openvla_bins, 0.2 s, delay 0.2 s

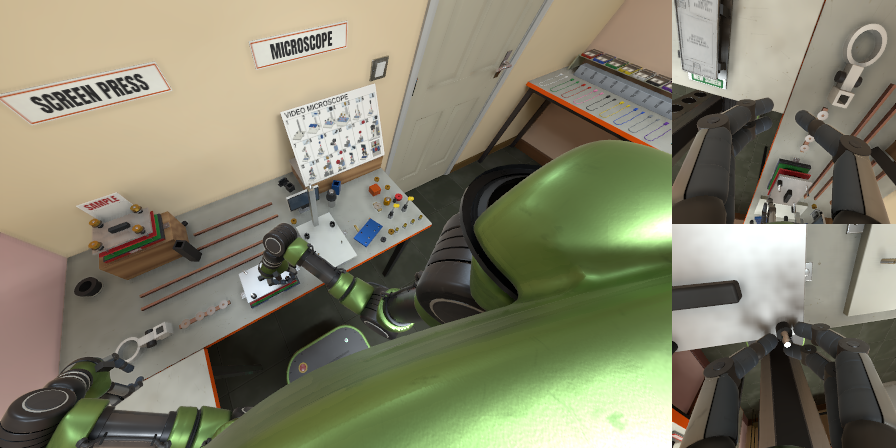R -177 198 807, 18 54 82, 86 -49 14, 11, tips 0 -16 145, 12 19 146, -12 6 144. L -525 389 572, 0 52 85, -66 -64 40, 24, tips 0 21 145, 12 -20 146, -12 -20 146. Base. Camera 879, 0 -52 -85

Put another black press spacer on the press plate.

128 123 119 128 128 128 35 128 128 128 128 128 128 128 129 129 128 128 128 128 128 128 49 128 128 128 128 128 128 128 128 128 128 128 128
